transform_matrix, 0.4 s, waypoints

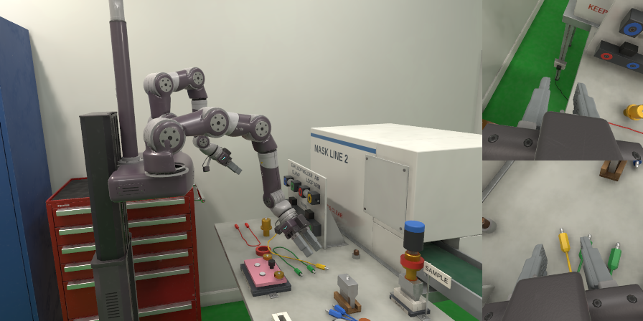R 527 -210 60, 42 -60 -68, -81 -58 2, 47. L 378 319 237, 73 14 -67, 19 -98 0, 34. Base. Camera 69 -1228 594, 21 96 -19, 98 -22 -3
right matrix: 0.405 -0.814 0.416 0.527 -0.549 -0.580 -0.602 -0.210 0.732 0.015 -0.682 0.060; gripper: 0.047
left matrix: 0.661 0.188 0.726 0.378 0.126 -0.982 0.140 0.319 0.740 -0.002 -0.673 0.237; gripper: 0.034
base: 0.000 0.000 0.000

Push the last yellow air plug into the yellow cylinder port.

right matrix: 0.435 -0.773 0.463 0.540 -0.521 -0.635 -0.570 -0.229 0.734 0.007 -0.679 0.020; gripper: 0.027
left matrix: 0.661 0.188 0.726 0.379 0.126 -0.982 0.140 0.318 0.739 -0.001 -0.673 0.237
